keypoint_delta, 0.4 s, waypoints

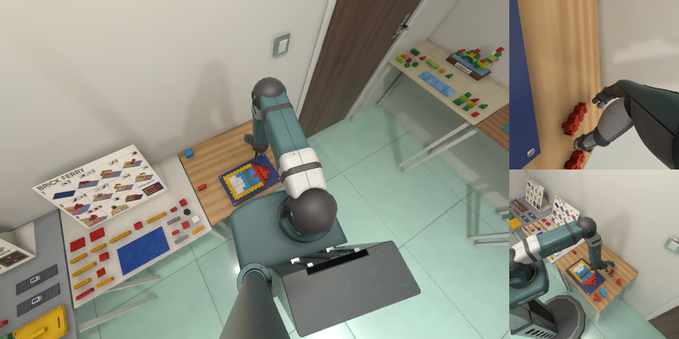R 4 945 622, 37 82 43, -81 6 58, 76, tips 15 1 125, 21 92 125, 4 92 125. Base. Camera 994, 0 91 42, 100 0 0

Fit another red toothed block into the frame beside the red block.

R499537486501485533501484516t500500500i500500500m500500500 B500500500
